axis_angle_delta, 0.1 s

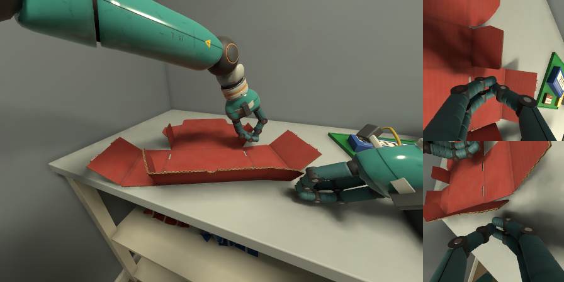R 396 -177 859, 43 54 -72, 7 -82 -57, 0, tips 0 -4 144, 12 5 146, -12 4 146. L 585 -130 880, 20 -47 -86, 7 -87 50, 0, tips 0 1 143, 12 -3 145, -12 -2 145. Base. Head 0 28. Camera 199 0 1065, 88 0 -47, 0 -100 0

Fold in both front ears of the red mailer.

right position: 0.0 0.0 0.0; thumb: 0.0 0.1 0.0; index: 0.0 0.0 0.0; middle: 0.0 -0.1 0.0
left position: 0.0 0.0 0.0; gripper: 0.0; thumb: 0.0 0.3 0.1; index: 0.0 -0.2 0.1; middle: 0.0 -0.1 0.1
base: 0.0 0.0 0.0
